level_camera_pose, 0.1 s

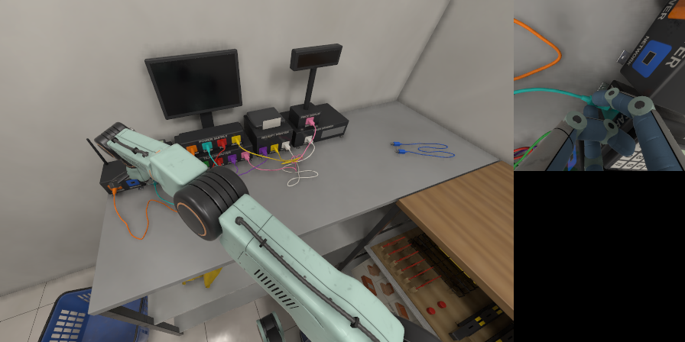R -381 562 479, -10 95 29, -34 -30 89, 19, tips 0 28 102, 10 -6 142, -10 -7 142. Base. Head -21 47. Camera 603, 0 73 68, 100 0 0
R405640370490595529466470589019t500500500i500500500m500500500 B500500500 E500500

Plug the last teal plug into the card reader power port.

R405640370488593534467464588020i477502488m522503489
